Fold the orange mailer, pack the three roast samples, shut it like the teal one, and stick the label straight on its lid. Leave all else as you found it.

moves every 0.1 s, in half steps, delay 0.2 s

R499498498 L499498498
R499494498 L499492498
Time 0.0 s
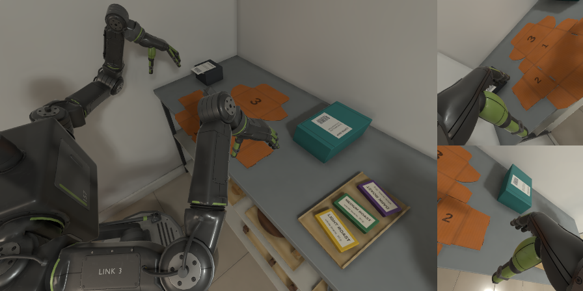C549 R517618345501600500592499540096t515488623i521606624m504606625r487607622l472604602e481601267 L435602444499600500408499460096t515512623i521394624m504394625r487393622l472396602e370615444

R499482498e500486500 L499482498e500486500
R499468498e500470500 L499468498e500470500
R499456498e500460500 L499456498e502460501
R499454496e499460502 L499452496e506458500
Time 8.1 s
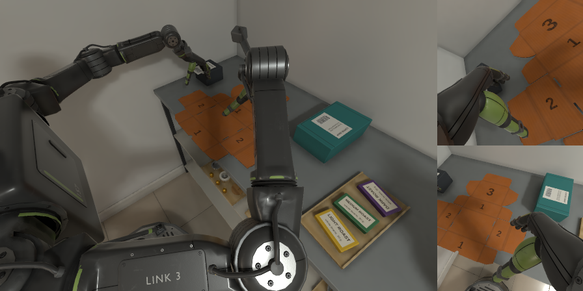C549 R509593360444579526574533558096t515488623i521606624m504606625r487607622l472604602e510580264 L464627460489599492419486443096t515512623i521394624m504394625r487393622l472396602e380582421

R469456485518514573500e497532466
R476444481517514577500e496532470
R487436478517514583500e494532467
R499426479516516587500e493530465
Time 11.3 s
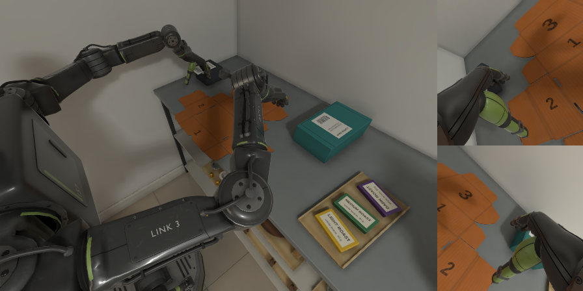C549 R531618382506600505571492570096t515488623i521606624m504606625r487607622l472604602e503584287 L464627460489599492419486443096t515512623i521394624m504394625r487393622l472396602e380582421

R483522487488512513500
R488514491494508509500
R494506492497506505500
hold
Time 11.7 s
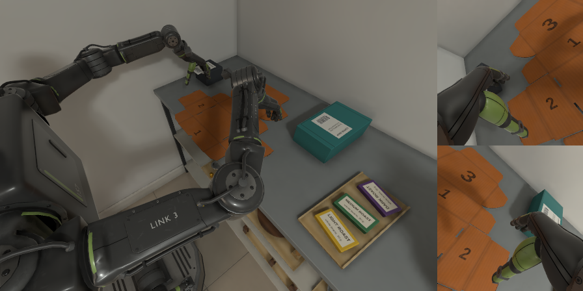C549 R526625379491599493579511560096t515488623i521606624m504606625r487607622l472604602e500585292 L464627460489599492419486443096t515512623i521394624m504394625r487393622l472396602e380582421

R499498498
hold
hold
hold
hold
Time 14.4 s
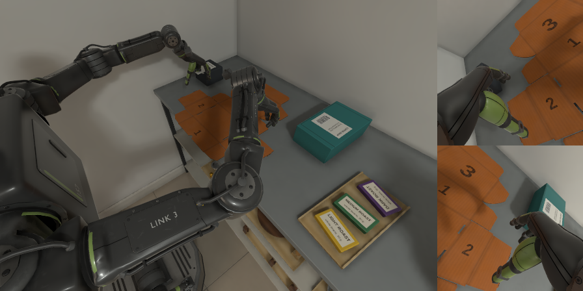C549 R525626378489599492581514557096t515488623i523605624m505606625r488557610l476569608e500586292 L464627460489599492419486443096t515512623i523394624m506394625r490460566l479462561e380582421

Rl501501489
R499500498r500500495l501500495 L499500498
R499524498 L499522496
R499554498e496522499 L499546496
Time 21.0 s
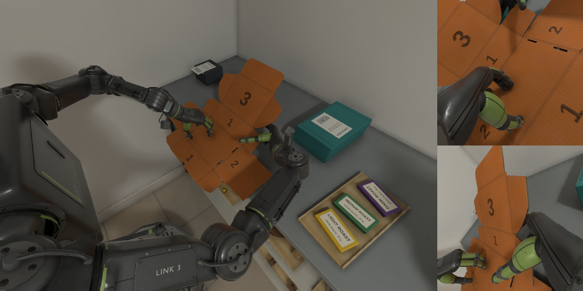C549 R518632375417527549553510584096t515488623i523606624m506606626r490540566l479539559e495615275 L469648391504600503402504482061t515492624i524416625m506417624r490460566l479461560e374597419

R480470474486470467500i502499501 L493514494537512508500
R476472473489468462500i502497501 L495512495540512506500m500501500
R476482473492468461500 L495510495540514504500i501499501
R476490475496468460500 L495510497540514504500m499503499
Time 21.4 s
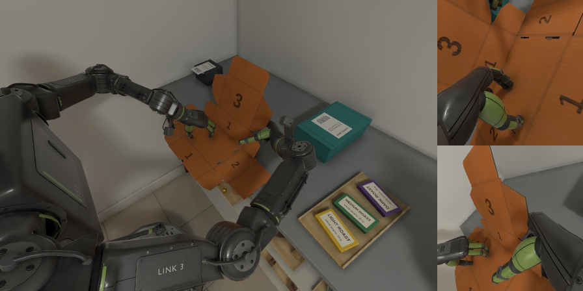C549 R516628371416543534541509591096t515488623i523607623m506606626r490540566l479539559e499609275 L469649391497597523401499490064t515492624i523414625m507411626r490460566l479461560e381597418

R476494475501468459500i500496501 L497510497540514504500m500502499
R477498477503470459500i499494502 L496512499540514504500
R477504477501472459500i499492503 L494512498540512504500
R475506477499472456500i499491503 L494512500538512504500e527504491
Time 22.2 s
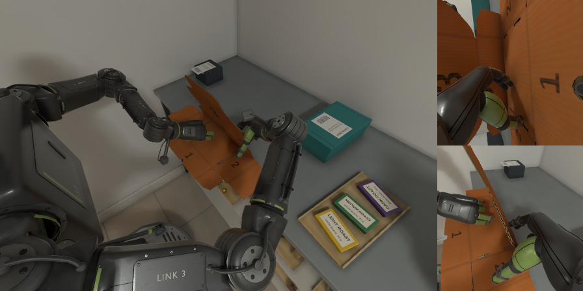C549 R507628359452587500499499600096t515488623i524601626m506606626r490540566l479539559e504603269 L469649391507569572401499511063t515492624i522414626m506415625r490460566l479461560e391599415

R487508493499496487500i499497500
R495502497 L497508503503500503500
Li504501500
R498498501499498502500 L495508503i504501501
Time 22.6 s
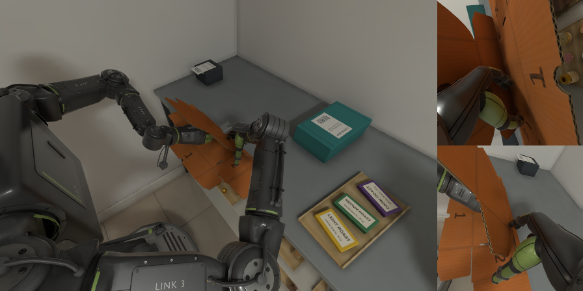C549 R503632356471596497489500599096t515488623i523600626m506606626r490540566l479539559e504602263 L469648392510558581401496515063t515492624i522413625m506415625r490460566l479461560e393600413

R501496504499500504500i500497501 Li504502501
R515490512498506516500i500496501
R527486522498512531500i501496501
R529488524498520537500
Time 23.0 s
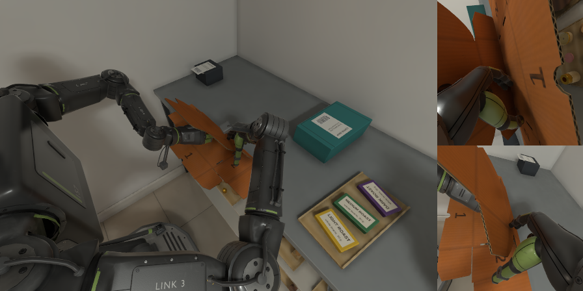C549 R503632356470595497489500599096t515488623i522599626m506606626r490540566l479539559e504602264 L470648392511557581401497515063t515492624i523414626m506415625r490460566l479461560e394600413

R525494521499526541500 L495510503
R520498520499528541500i500498501
R518498519497528541500
R517500521497528541500 Li504502500
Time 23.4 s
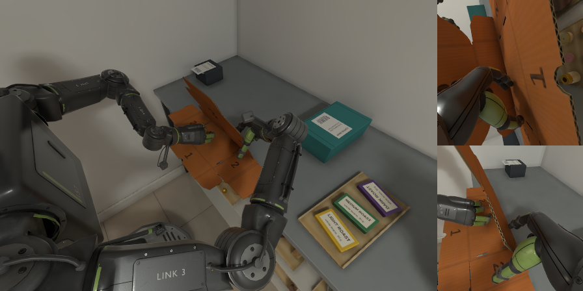C549 R509629361445584502503499600096t515488623i523596626m506606626r490540566l479539559e503603270 L470648392511557581401497515063t515492624i523414626m506415625r490460566l479461560e394600413

R515502521497530541500i500499500
R515504521499530541500i500500499
R519506524504532538500i500502499 L493508502
R518512525509532537500 L495500505494504507500
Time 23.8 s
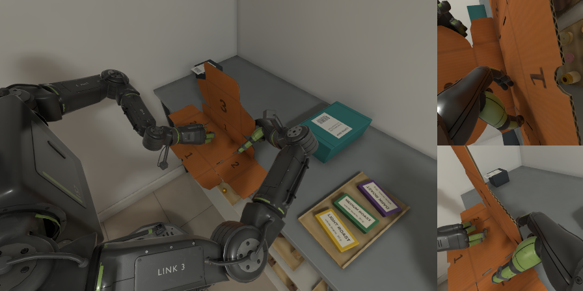C549 R512629366424563516524505597096t515488623i523595627m506606626r490540566l479539559e501606274 L470648392511557581401497515063t515492624i524414625m506415625r490460566l479461560e394600413

R521516524512532534500i500504500 L494492509485508509500
R526516511507526520500i501506499 L495482511474514512500
R531512492498518506500i501507498 L496474514467520516500i501503500
R543502464485508486500i500505498e523474475 L500474515462526519500i499501500
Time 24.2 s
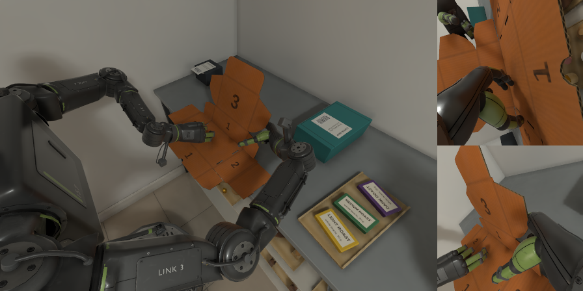C549 R517631372416538538545509589096t515488623i523598626m506606626r490540566l479539559e497612275 L469648393512562578402495518063t515492624i526414626m506415625r490460566l479461560e391598415

R550498445473498470500 L503484513459530522500i497499500
R545498446466492464500 L503490513459530522500
R532504457466488464500 L502492515461528523500
R518510472466486466500 L504494516461528523500i499499500e499482502
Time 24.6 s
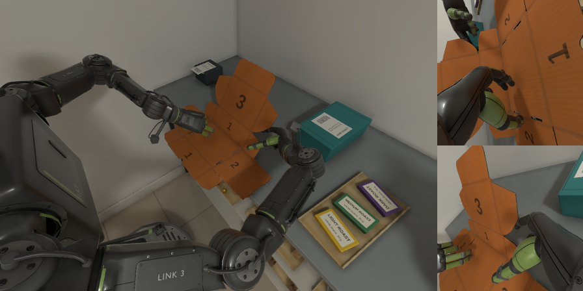C549 R526633366422548540552514584096t515488623i523601626m506606626r490540566l479539559e501608270 L470644395513582555408489538062t515492624i526416626m506415625r490460566l479461560e381586421

R507518481464484466500 L504496516458530524500e509504498
R499522489464482466500 L505498514458530524500
R494522492465482468500 L505496512461530523500
R492524492465484468500 L503496505471524515500
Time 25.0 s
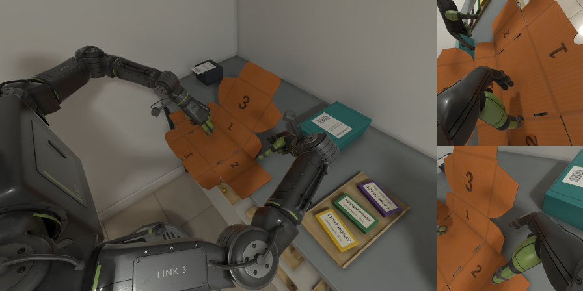C549 R531637358435574516548524584096t515488623i523601626m506606626r490540566l479539559e505599271 L471644398506596526421489561062t515492624i524415626m506415625r490460566l479461560e379582422

R494524492465484468500 L500496500483512508500
R495514495478488480500
hold
R499498496499500498500
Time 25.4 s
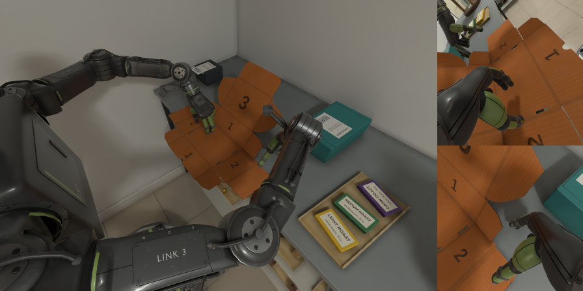C549 R531643355454588486545536582096t515488623i523601626m506606626r490540566l479539559e505593277 L472643399497600504434495575062t515492624i524415626m506415625r490460566l479461560e385585420

hold
R499498498
hold
L499498498500502500500
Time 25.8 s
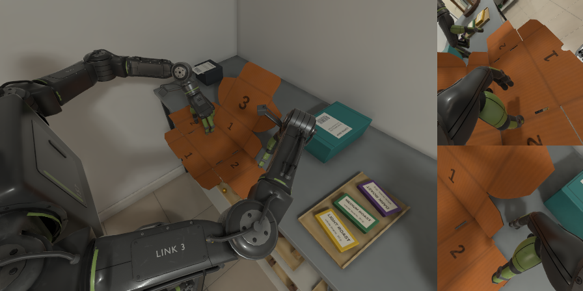C549 R531644355458589482545537581096t515488623i523601626m506606626r490540566l479539559e505593277 L471643399497600504434495575062t515492624i524415626m506415625r490460566l479461560e385585420

R496498499
hold
hold
R495498503501500502500t500504502i501499500m500496500 L502506501
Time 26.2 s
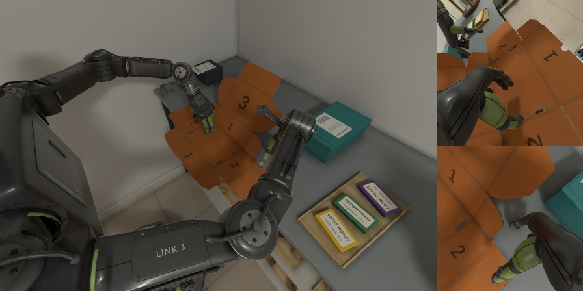C549 R531644355458589482545537581096t515488623i523601626m506606626r490540566l479539559e505593277 L471643399497600504434495575062t515492624i524415626m506415625r490460566l479461560e385585420

R492498508504502509500t500512502i501491500m500489500 L504518501
R478494519509506521500t500513501m500489499 L506528502
R467486524512512532500t500512501m500489500 L507530504
R462474511509520537500t500507500i500493499m500488500 L506526502
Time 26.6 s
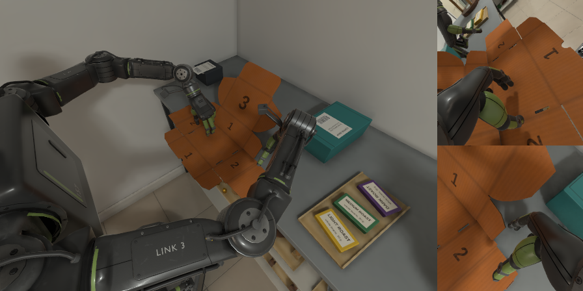C549 R530644357453587485544538581087t515494624i524594627m506599626r490540566l479539559e504593279 L472646399497600504434495575062t515492624i524415626m506415625r490460566l479461560e386586419

R458466493504526538500i500491499m500488500 L500522500502500501500
R450466493505524526500t500502498i500490500m500488500 L498522499i499498500
R439470504509518513500t500508499i500504500m500495500e509518449 Lm500499501
R434478524510510501500t500511500m500495500e504512468 L496522501i499496500m500498501
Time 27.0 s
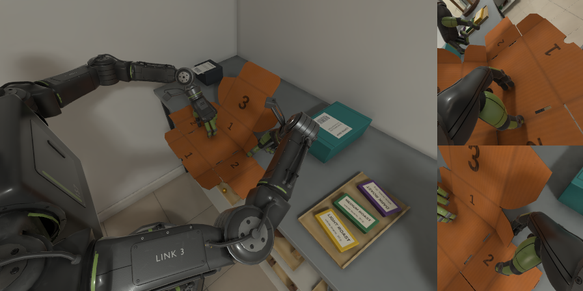C549 R520638359431572500546544577066t515504625i524586625m506584625r490540566l479539559e504596277 L473649399498600502434497575061t515492624i525417625m506416625r490460566l479461560e388588419

R436490539508506492500t500502500i500497500m500498500e500508494
R446504554503512482500t500509499i501487499m500493498r500500498l500500499 Li498494501m500496501
R457516561497520479500t501521497i500480498m500488497r500500497l501500497 Li498493501
R470524558490528475500t502532493i499480497m500485496r500500497 Li498493501m500496501
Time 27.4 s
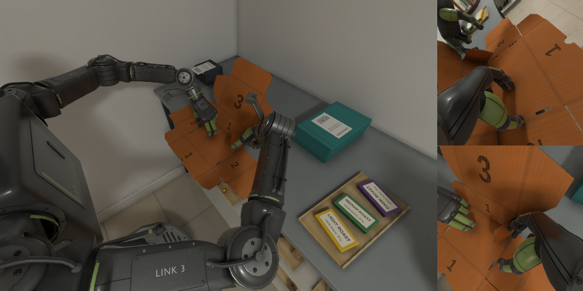C549 R507634365433574510554538575055t515512625i523585626m506578625r490540566l479539559e505599270 L474649399498600502434498576060t515492624i525418625m506417625r490460566l479461560e388589418

R482526551484532473500t500496501i501503501m500505502r500500502l500500501 Li498493500m500496501
R493516533489524480500i502511502r500500502l500500502 Li498492500
R498506514496512491500m500513503r500500502 Lm500496501
R502500499500502500500i500504500m500508501r500500501l500500501
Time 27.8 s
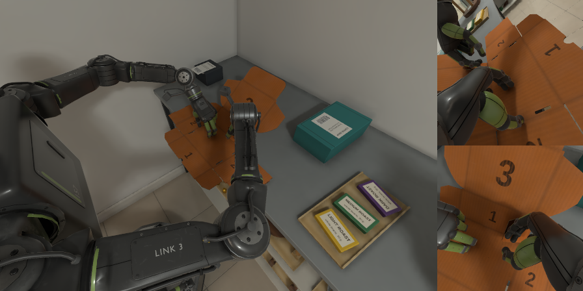C549 R502640378450585516574532559027t516529623i523571625m506570624r490540564l479539558e503598278 L473649399499600502435498576061t515492624i524417625m506415625r490460566l479461560e388589418

R505496489502494507500m500502500 Li497492500
R510486472509482515500
R516478455513472522500i500499500 Lm500497502
R533474438512470526500m500499500
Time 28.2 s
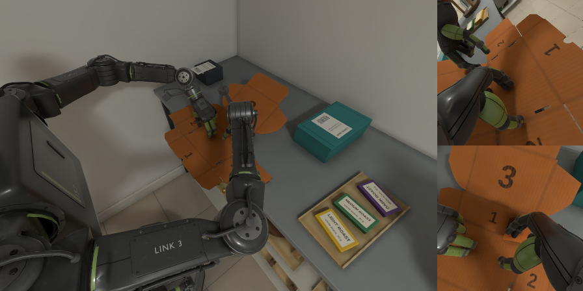C549 R502639377449585516573532560048t515516625i524578625m506579626r490540566l478539559e502598280 L473649399499600502435498576062t515492624i523415625m506415625r490460566l479461560e388589418

R547478432508474523500
R547486434506482510500 Li499494500m500496502
R535496439503488495500 Li500495500m500495502
R511504443508492477500
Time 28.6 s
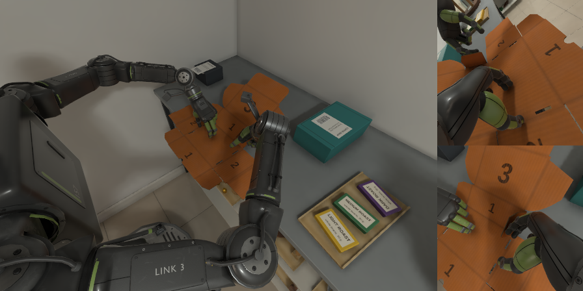C549 R509634364434574510554537576047t515515625i524577625m506578626r490540566l478539560e504599270 L474649399499600502435498576063t515492624i522413625m507416625r490460566l479461560e388589418

R490508444514492464500 Li500495500
R478510442518492457500e498506400 Li500496500m499494501
R472512443520492456500e492502398 Li501496500
R466514441520492456500
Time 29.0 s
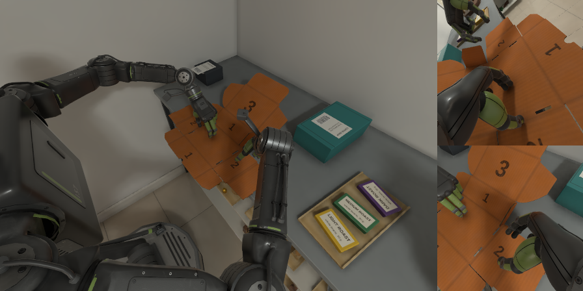C549 R510636351450585512554520581047t515515625i524578625m506578626r490540566l478539560e506601255 L474649399499600502435498576063t515492624i523413625m507416625r490460566l479461560e388589419

R463514445520492456500 Li501497500m499494502
R451512458521488458500
R437510473522482462500
R420508491525474469500 Li501497500
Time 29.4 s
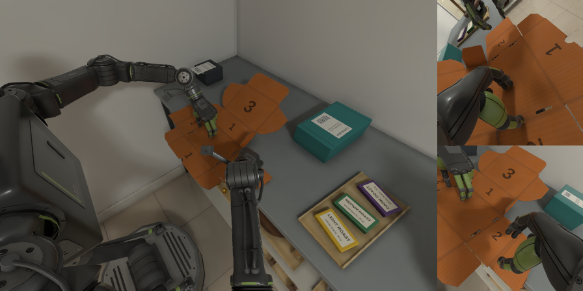C549 R504639340480595524551489585047t515515625i524578625m506578626r490540566l478539560e502601234 L474649399499600502434498575064t515492624i523413625m507414625r490460566l479461560e388589418

R407506506526468474500
R398506518525464476500
R394508524525464478500 L494522500i501497500m499497501
R400516525526470480500
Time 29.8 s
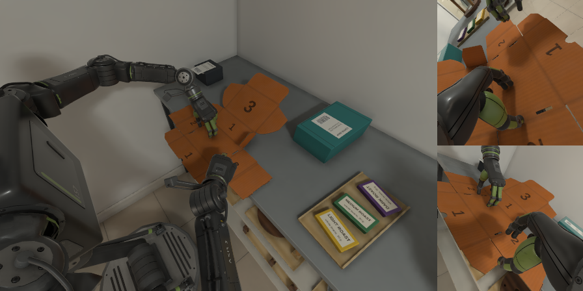C549 R486640339496592539527463589047t515515625i524578625m506578626r490540566l478539560e496607225 L474649399499600502434498575064t515492624i524414625m506413625r490460566l479461560e388589419

R412526528527476484500 Li501498500m499498502
R434536530528486489500
R458540532524498494500 Lm499499502
R489530534517504498500
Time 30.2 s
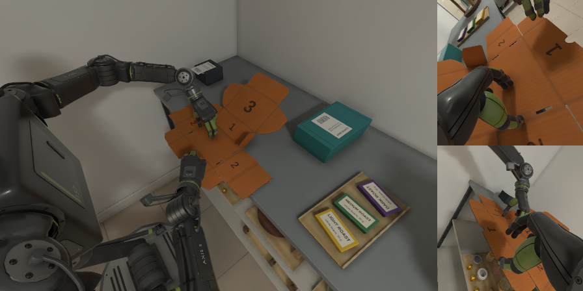C549 R465644346499583556501444583047t515515625i524578625m506578626r490540566l478539560e489619227 L474649399499600502434498575064t515492624i524414625m506413625r490460566l479461560e388589418

R515508535508506500500
R526472528502508501500 Li500499501m500499502
R524442519500510500500t499502500e523488523
R530428520500512500500t497504500e532482529
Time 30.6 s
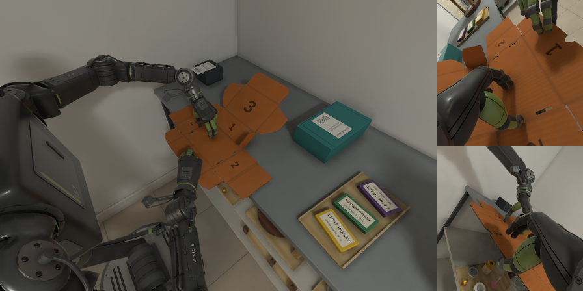C549 R464649354502577564502436577049t517514625i524577625m506578626r490540566l478539560e479631230 L474649399500600502434498575064t515492624i524414625m506413625r490460566l479461560e388589418

R540428529500514500500t496507499 Lm500500501
R552444539501522498500t496508499 Li501499500
R562462546501528498500t496509499 Lm501500501
R568484547500534500500t496509499 Li501500499
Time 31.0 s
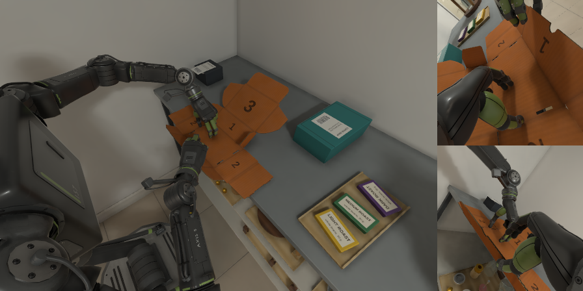C549 R471635358508577564511436576052t517511625i524578625m506578626r490540566l478539560e484629237 L474649399500600502434498575064t515492624i524414626m506413626r490460566l479461560e388589418

R568506547500536500500t496509499
R560524541500530500500e475528549
R547532533501522498500t496508499e479520534 Lm501501501
R528522520501512498500e485512519
